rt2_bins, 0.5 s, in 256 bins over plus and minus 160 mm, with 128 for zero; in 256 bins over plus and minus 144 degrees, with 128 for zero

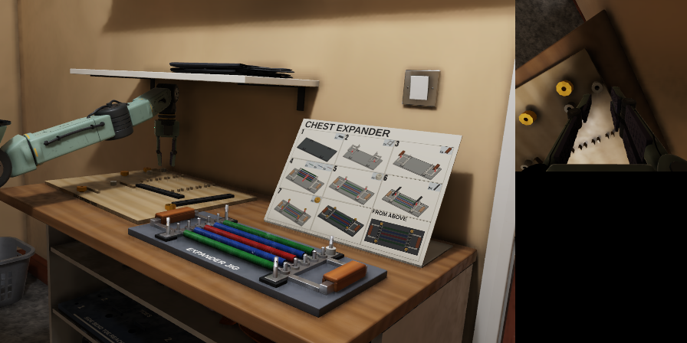R 889 145 57, 0 0 -100, 86 -51 0, 32. Base. Camera -180 -1215 354, 75 64 -19, 66 -75 5

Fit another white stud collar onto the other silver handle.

0 128 128 128 128 128 128 188 128 141 128
